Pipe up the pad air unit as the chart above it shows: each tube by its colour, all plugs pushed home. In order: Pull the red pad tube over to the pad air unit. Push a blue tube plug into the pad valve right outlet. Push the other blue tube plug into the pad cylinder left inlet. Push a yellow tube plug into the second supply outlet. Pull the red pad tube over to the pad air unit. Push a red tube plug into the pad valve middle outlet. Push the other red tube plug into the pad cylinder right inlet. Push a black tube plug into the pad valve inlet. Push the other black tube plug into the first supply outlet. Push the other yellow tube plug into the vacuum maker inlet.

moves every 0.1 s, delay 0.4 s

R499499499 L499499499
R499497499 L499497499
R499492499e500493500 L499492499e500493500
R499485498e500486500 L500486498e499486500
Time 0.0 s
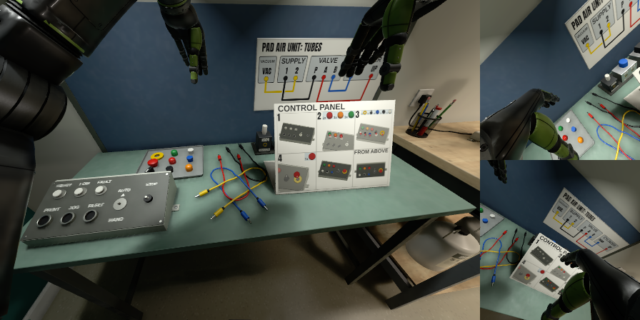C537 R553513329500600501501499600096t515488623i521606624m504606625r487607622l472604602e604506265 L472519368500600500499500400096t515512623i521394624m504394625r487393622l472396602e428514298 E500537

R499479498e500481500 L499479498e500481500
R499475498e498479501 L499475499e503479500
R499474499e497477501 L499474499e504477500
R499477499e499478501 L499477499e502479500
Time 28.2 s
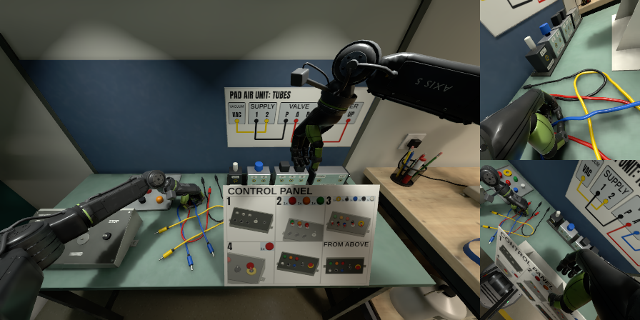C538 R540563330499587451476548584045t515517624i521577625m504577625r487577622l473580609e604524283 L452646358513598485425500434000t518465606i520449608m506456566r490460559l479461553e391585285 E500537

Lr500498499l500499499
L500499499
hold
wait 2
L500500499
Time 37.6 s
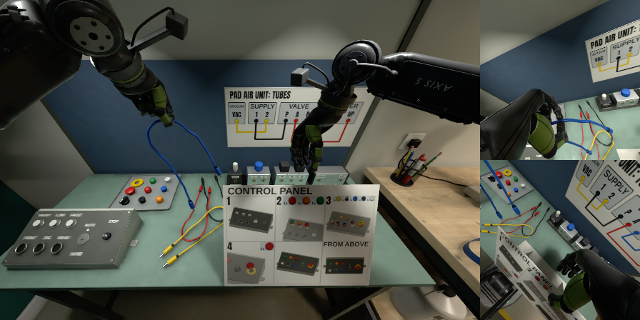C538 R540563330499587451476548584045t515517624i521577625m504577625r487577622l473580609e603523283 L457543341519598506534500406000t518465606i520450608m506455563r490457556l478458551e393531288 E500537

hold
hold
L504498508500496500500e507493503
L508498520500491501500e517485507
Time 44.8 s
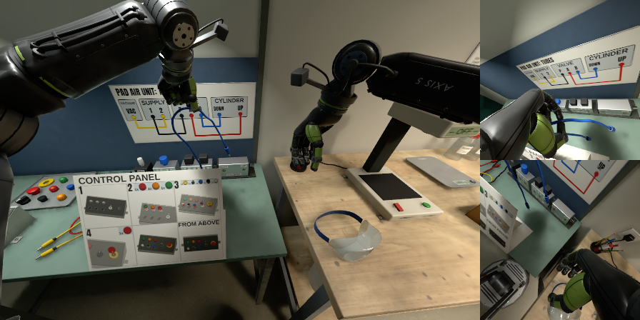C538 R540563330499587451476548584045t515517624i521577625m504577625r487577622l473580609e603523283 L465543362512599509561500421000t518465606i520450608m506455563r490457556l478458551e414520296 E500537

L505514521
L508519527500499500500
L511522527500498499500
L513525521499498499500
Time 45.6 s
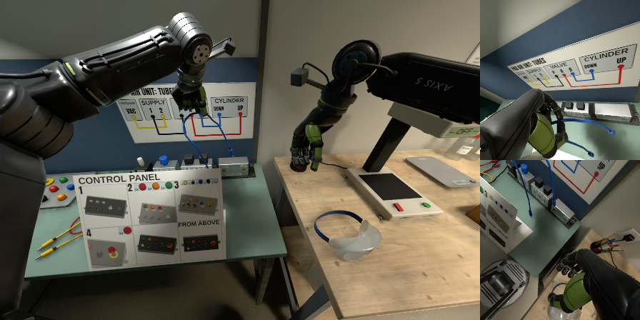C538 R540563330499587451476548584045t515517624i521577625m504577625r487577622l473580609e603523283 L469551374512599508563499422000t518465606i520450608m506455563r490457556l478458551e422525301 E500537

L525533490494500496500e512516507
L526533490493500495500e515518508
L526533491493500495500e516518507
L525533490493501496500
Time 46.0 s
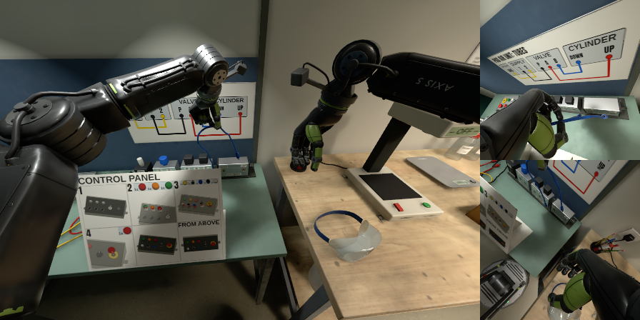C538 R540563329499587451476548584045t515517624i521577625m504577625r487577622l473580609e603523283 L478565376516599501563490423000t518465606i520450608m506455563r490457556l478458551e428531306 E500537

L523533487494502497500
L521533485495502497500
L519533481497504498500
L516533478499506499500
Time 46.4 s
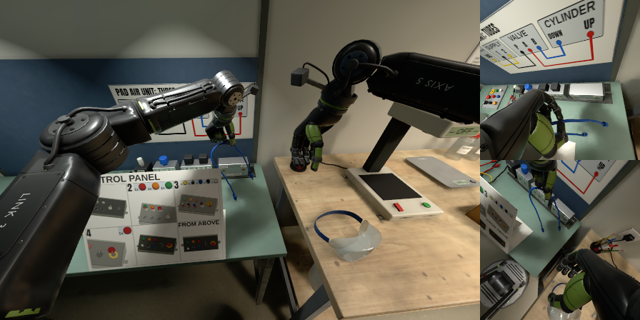C538 R540563330499587451476548584045t515517624i521577625m504577625r487577622l473580609e603523283 L490580372523597491562478425000t518465606i520450608m506455563r490457556l478458551e434538309 E500537

L514534477500507500500e498514501
L513533477501507500500e499513501
L513532476501507500500
L512531476501507500500
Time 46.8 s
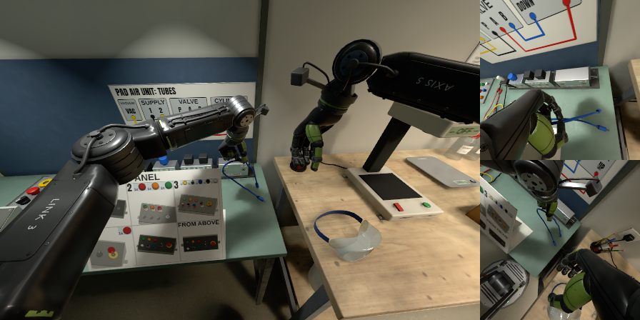C538 R540563329499587451476548584045t515517624i521577625m504577625r487577622l473580609e603523283 L500595365526595482558470424000t518465606i520450608m506455563r490457556l478458551e438546311 E500537

L509530476504506501500
L506527477507505503500
L504526476508505504500
L504526475508505504500
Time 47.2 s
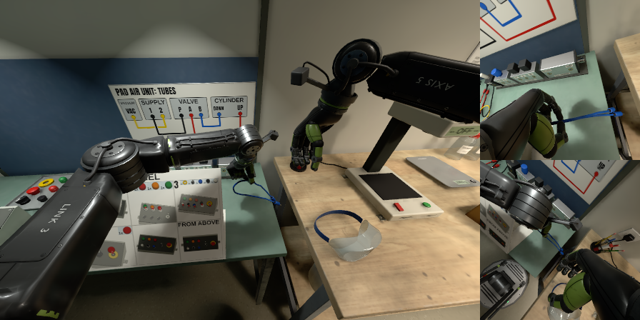C538 R540563330499587451476548584045t515517624i521577625m504577625r487577622l473580609e603523283 L507610355524595481549471418000t518465606i520450608m506455563r490457556l478458551e437553311 E500537

L504525476508505503500
L504525477508505503500e510509500
L503525478508505504500
L503523479507505504500
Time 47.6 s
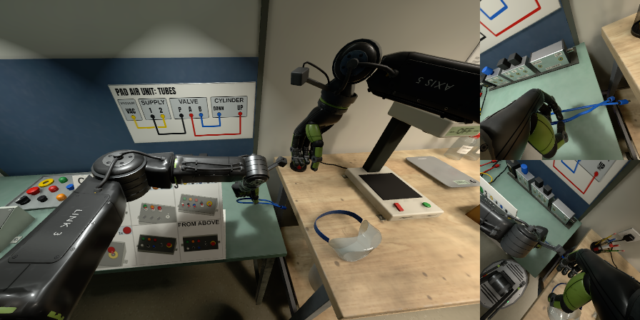C538 R540563330499587451476548584045t515517624i521577625m504577625r487577622l473580609e603523283 L510622346519597486544479413000t518465606i520450608m506455563r490457556l478458551e438559312 E500537

L502518483505504502500
L501511489504502501500
L500504494502501501500
hold
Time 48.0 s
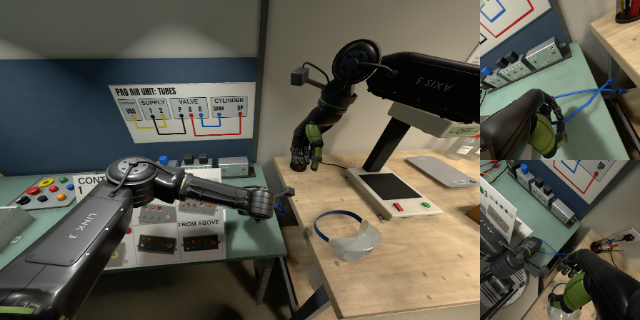C538 R540563330499587451476548584045t515517624i521577625m504577625r487577622l473580609e603523283 L512635336512599498537494407000t518465606i520450608m506455563r490457556l478458551e441564312 E500537

L499499499
hold
hold
hold
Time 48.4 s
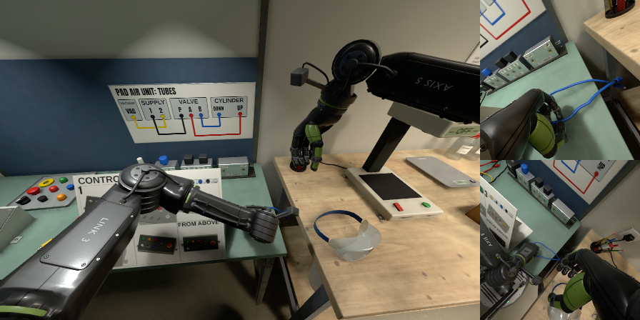C538 R540563330499587450476548584045t515517624i521577625m504577625r487577622l473580609e603523283 L513641331510599504533500406000t518465606i520450608m506455563r490457556l478458551e444567311 E500537

L498499499
hold
L498499499
hold
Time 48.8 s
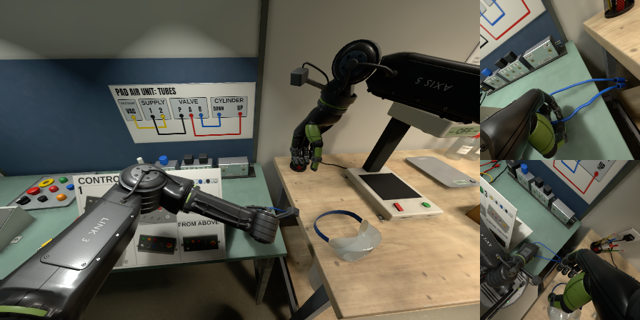C538 R540563330499587451476548584045t515517624i521577625m504577625r487577622l473580609e603523283 L513641331510599503533500406000t518465606i520450608m506455563r490457556l478458551e444567311 E500537

hold
hold
hold
hold
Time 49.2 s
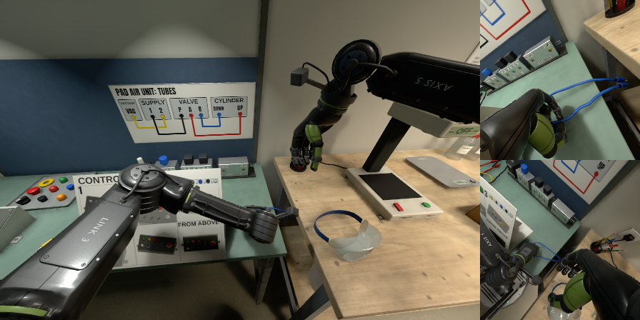C538 R540563330499587451476548584045t515517624i521577625m504577625r487577622l473580609e603523283 L512641331510599503533500406000t518465606i520450608m506455563r490457556l478458551e444567311 E500537

hold
R507497498 L498493500500499500500
R516494497 L498485500500498501500
R528490495 L497476502499496502500
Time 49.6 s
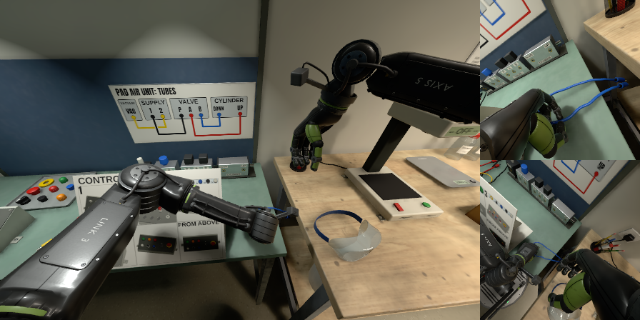C538 R540563330499587451476548584045t515517624i521577625m504577625r487577622l473580609e603523283 L512641331510599503533500406000t518465606i520450608m506455563r490457556l478458551e444567311 E500537

R539488494 L496468503499495502500e501482501
R544487494 L495463504499494502500e500477502
R542487494e515506482 L495461504499493502500e502477501
R531491494 L495463503497489502500
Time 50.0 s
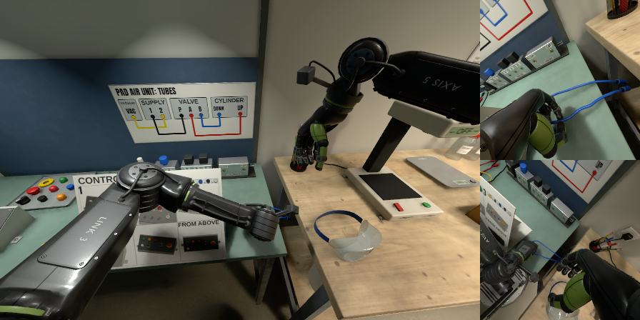C538 R543562329499587450476548584045t515517624i521577625m504577625r487577622l473580609e605524282 L512638331509600503534500406000t518465606i520450608m506455563r490457556l478458551e444566311 E500537

R519491497 L495460506495484502500
R508497499 L494464505493481503500e515476498
R502498499 L495463506493480502500e518465496
L496464505493479502500e517466494
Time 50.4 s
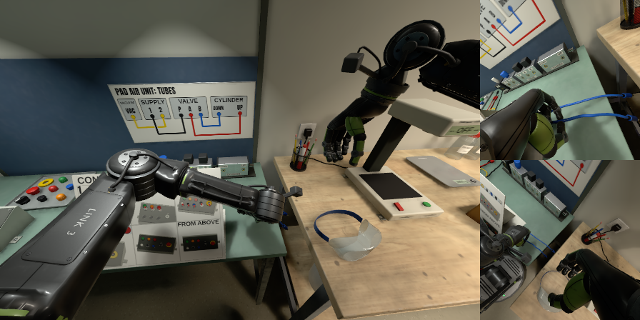C538 R562557327499587450476548584045t515517624i521577625m504577625r487577622l473580609e613526273 L510623333505600502543500410000t518465606i520450608m506455563r490457556l478458551e443557312 E500537

L495466504493479502500e517479495
L496476503494479501500e515493497
L496487502496479501500e513500498
L496498501498478500500e511504499
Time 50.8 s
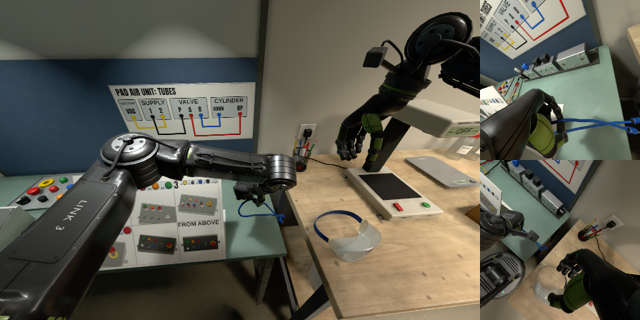C538 R567556327499587451476548584045t515517624i521577625m504577625r487577622l473580609e615527271 L508607336503600494566494425000t518465606i520450608m506455563r490457556l478458551e448546311 E500537

L497506500500478500500e510509500
L497510500500479500500e510512501
L497510499500481500500e510510501
L497507499501485500500e506506500
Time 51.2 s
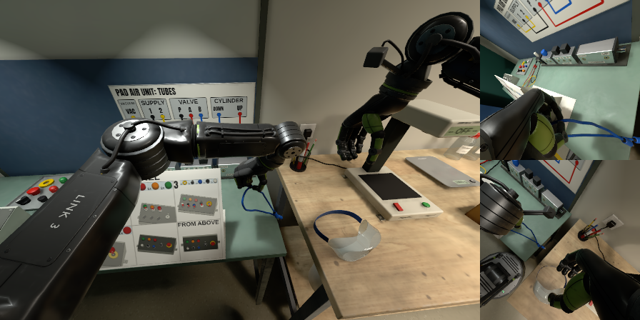C537 R567556327499587451476548584045t515517624i521577625m504577625r487577622l473580609e615527271 L507597337504599487587490451000t518465606i520450608m506455563r490457556l478458551e454540309 E500537

L498504499501490500500e507503500
hold
L499500499500499500500
L499499499
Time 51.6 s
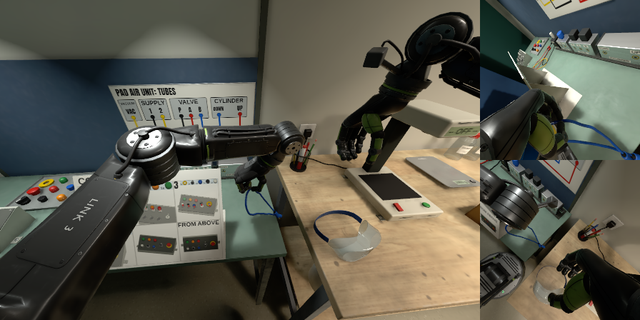C538 R567556327499587451476548584045t515517624i521577625m504577625r487577622l473580609e615527271 L506601338508599488598490481000t518465606i520450608m506455563r490457556l478458551e457544310 E500537

hold
hold
hold
R498499499
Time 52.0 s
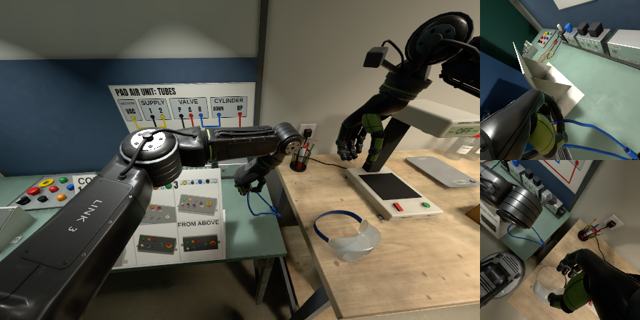C538 R567556327499587451476548584045t515517624i521577625m504577625r487577622l473580609e615527271 L506602338509599489599490490000t518465606i520450608m506455563r490457556l478458551e458545309 E500537

hold
R498499498
hold
hold
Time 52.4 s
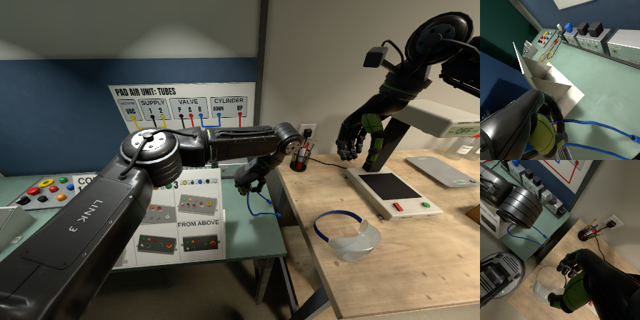C538 R567556327499587451476548584045t515517624i521577625m504577625r487577622l473580609e615527271 L506602338509599489599490490000t518465606i520450608m506455563r490457556l478458551e458545309 E500537

hold
L498494503502498500500
L497487508504497500500
L496478515507495500500
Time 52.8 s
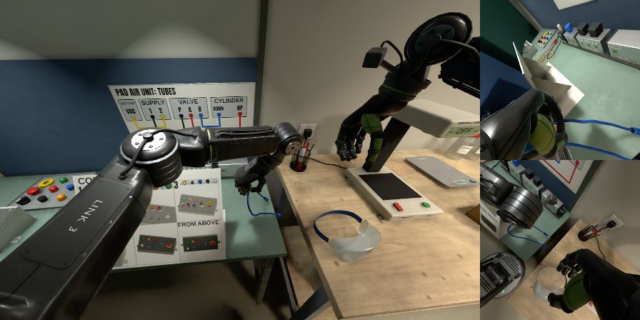C538 R567556327499587451476548584045t515517624i521577625m504577625r487577622l473580609e615527271 L506602338509599489599490490000t518465606i520450608m506455563r490457556l478458551e458545309 E500537

L495471520509493500500
L494466523511491501500
L493465525512491501500
L492464525511491501500
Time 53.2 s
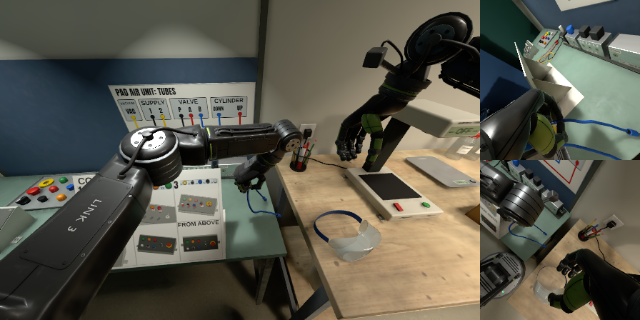C538 R567556327499587451476548584045t515517624i521577625m504577625r488577622l473580609e615527271 L506600340509599492599490492000t518465606i520450608m506455563r490457556l478458551e458543309 E500537

L489464523510491501500
L485464521510490501500
L482465520509490501500
L482467519508491501500
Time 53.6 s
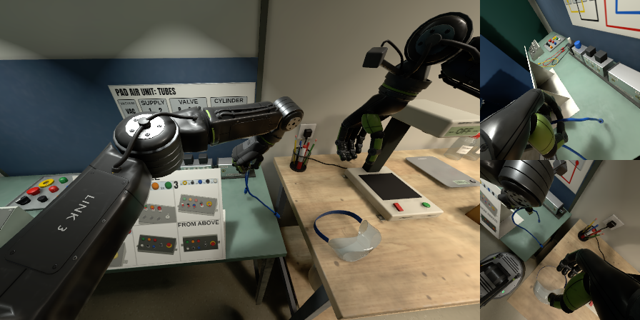C538 R567556326499587451476548584045t515517624i521577625m504577625r487577622l473580609e615527271 L504586351508599509600492503000t518465606i520450608m506455563r490457556l478458551e461536307 E500537

L483469517508492501500
L487476512506494501500
L490484507504496501500
L494492502
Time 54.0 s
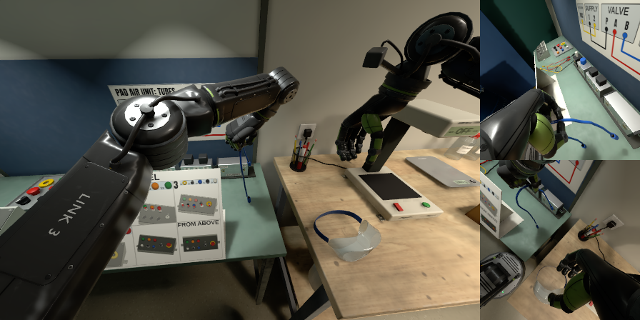C538 R567556326499587451476548584045t515517624i521577625m504577625r488577622l473580609e615527271 L498571362504597523598492517000t518465606i520450608m506455563r490457556l478458551e466529303 E500537

L497497499501499500500
hold
hold
hold
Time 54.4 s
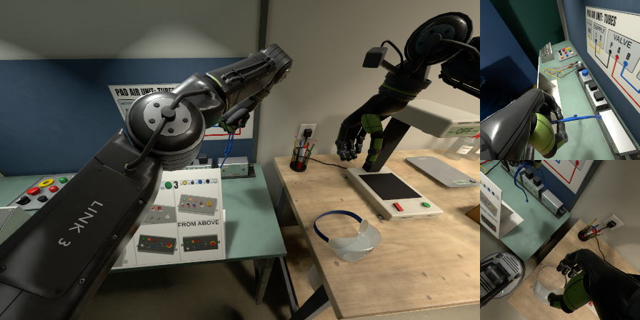C538 R567556326499587451476548584045t515517624i521577625m504577625r488577622l473580609e615527271 L492560369500595531596492526000t518465606i520450608m506455563r490457556l478458551e473528300 E500537

hold
L498500497
L497500496
hold
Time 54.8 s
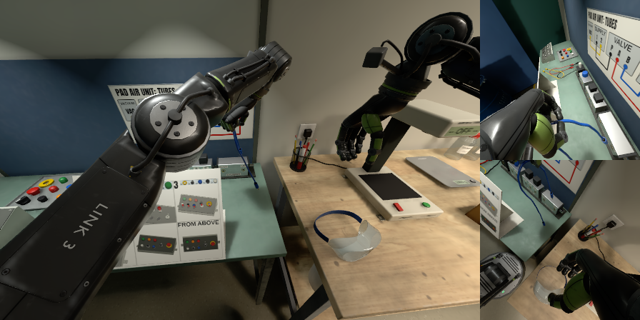C538 R567556326499587451476548584045t515517624i521577625m504577625r488577622l473580609e615527271 L492560370500595532596492526000t518465606i520450608m506455563r490457556l478458551e474528299 E500537

hold
hold
hold
hold
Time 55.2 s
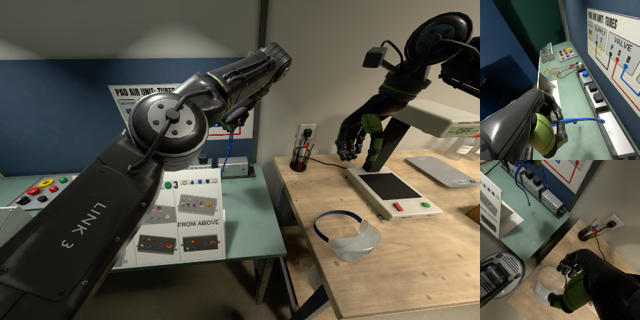C538 R567556326499587451476548584045t515517624i521577625m504577625r487577622l473580609e615527271 L492560369499595532596492526000t518465606i520450608m506455563r490457556l478458551e473527300 E500537

hold
hold
hold
hold
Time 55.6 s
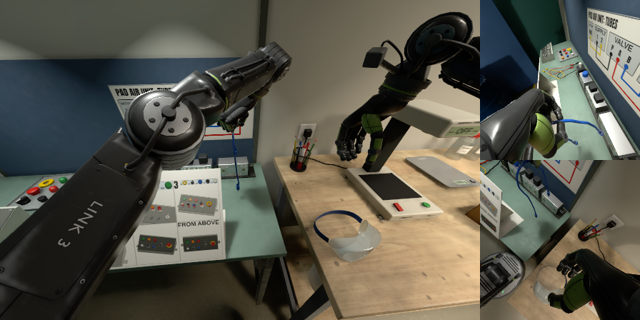C538 R567556326499587451476548584045t515517624i521577625m504577625r488577622l473580609e615527271 L492560369499595532596492526000t518465606i520450608m506455563r490457556l478458551e473527300 E500537

hold
hold
hold
hold
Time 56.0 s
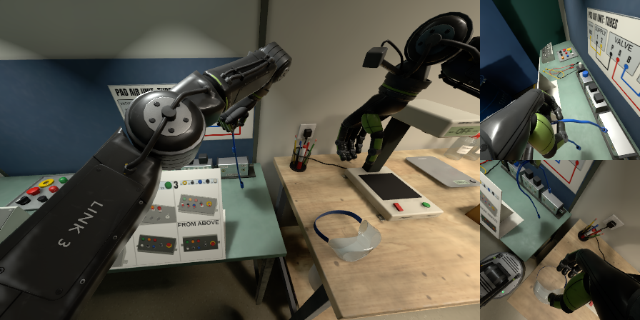C538 R567556326499587451476548584045t515517624i521577625m504577625r488577622l473580609e615527271 L492560369499595532596492526000t518465606i520450608m506455563r490457556l478458551e473527300 E500537

hold
hold
hold
hold
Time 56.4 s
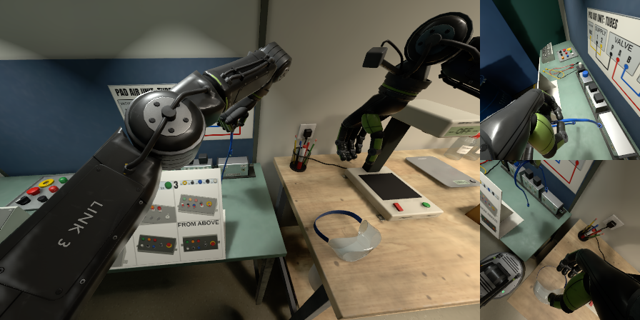C538 R567556326499587451476548584045t515517624i521577625m504577625r487577622l473580609e615527271 L492560369499595532596492526000t518465606i520450608m506455563r490457556l478458551e473527300 E500537

hold
hold
hold
hold
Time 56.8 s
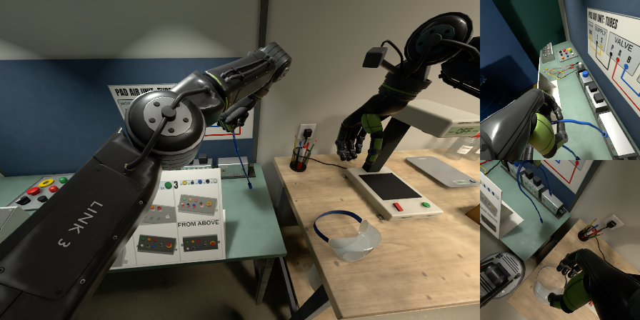C538 R567556326499587451476548584045t515517624i521577625m504577625r487577622l473580609e615527271 L492560369499595532596492526000t518465606i520450608m506455563r490457556l478458551e473527300 E500537

hold
hold
hold
hold
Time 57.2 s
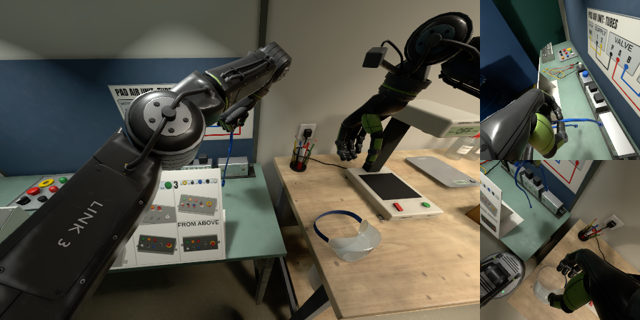C538 R567556326499587451476548584045t515517624i521577625m504577625r487577622l473580609e615527271 L492560369499595532596492526000t518465606i520450608m506455563r490457556l478458551e473527300 E500537

hold
hold
hold
hold
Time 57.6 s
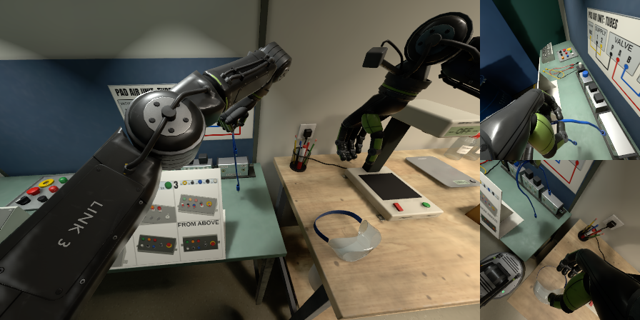C538 R567556326499587451476548584045t515517624i521577625m504577625r488577622l473580609e615527271 L492560369499595532596492526000t518465606i520450608m506455563r490457556l478458551e473527300 E500537

hold
hold
hold
hold
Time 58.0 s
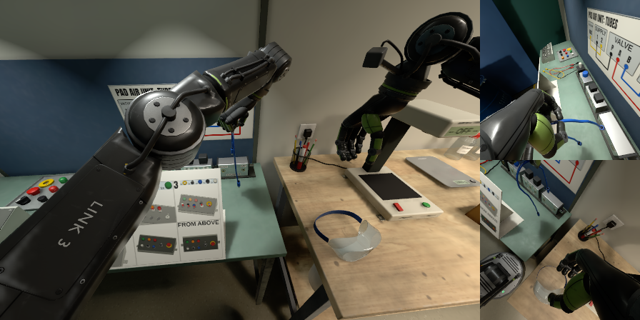C538 R567556326499587451476548584045t515517624i521577625m504577625r487577622l473580609e615527271 L492560369499595532596492526000t518465606i520450608m506455563r490457556l478458551e473527300 E500537

hold
hold
hold
hold
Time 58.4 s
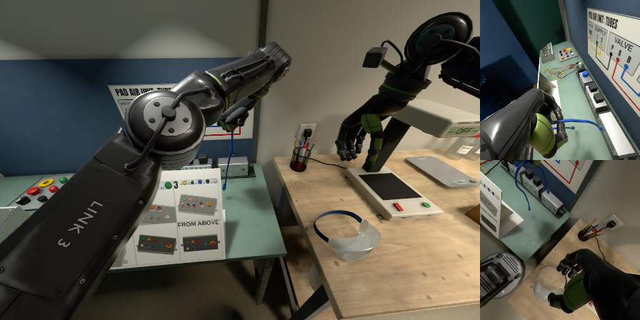C538 R567556326499587451476548584045t515517624i521577625m504577625r488577622l473580609e615527271 L492560369499595532596492526000t518465606i520450608m506455563r490457556l478458551e473527300 E500537

hold
hold
hold
hold
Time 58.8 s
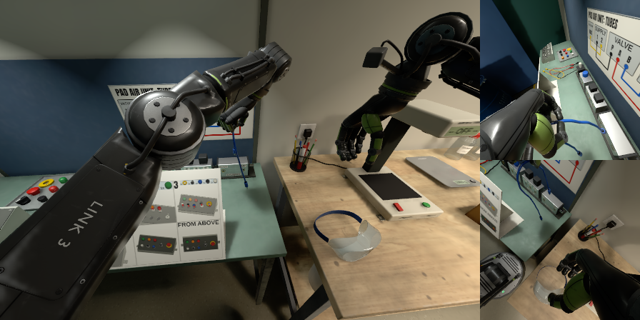C538 R567556326499587451476548584045t515517624i521577625m504577625r487577622l473580609e615527271 L492560369499595532596492526000t518465606i520450608m506455563r490457556l478458551e473527300 E500537

hold
hold
hold
L501506495499500500500
